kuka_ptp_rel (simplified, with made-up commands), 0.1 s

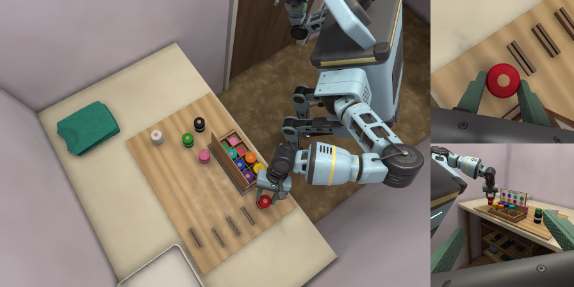R joints 67 7 -1 133 -78 85 -32, 371 -60 243, -12 99 2, 95 11 28, 110. L joints 86 135 -64 124 -100 75 98, 199 680 101, -7 49 -87, 99 14 0, 44. Torso joints 278. Base. Camera 336 867 1051, 11 -31 -94, -93 -38 1

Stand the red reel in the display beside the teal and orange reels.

L: PTP_REL {A1 -0.78, A2 -0.05, A3 4.18, A4 0.69, A5 2.26, A6 2.86, A7 0.75}
L: GRIP(34.4)
